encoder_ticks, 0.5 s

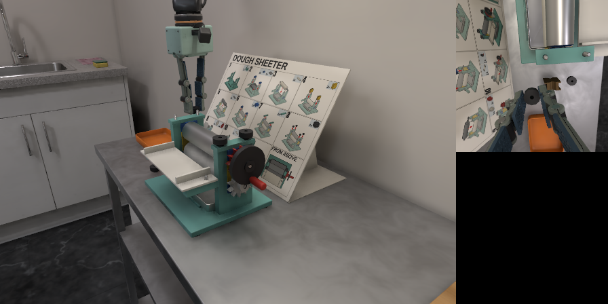R joints -7 50 42 78 -35 64 -48, 529 315 967, 1 1 -100, -98 -21 -1, 25. Torso joints 386. Base. Camera 186 -389 1171, 49 78 -40, 84 -54 -2
1964,2619,2525,2939,1653,2777,1499,25,386,0,0,2048

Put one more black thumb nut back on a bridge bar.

2096,2592,2682,2998,1589,2846,886,0,387,0,0,2048
